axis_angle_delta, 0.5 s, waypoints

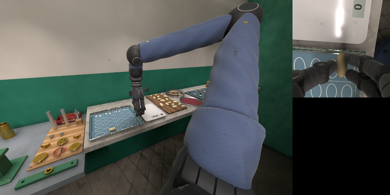R 460 -516 72, 0 -1 -100, -88 48 -1, 14, tips 0 -19 177, 15 18 178, -15 18 178. Base. Head -56 22. Camera 104 -83 406, 51 -77 -38, -83 -56 0

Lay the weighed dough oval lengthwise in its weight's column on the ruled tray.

position: 0.2 4.0 -4.0; rotation: 0.84 -0.10 -0.54 1.0; gripper: 0.0; thumb: 0.0 0.4 -0.1; index: 0.0 -0.3 -0.1; middle: 0.0 -0.3 -0.1
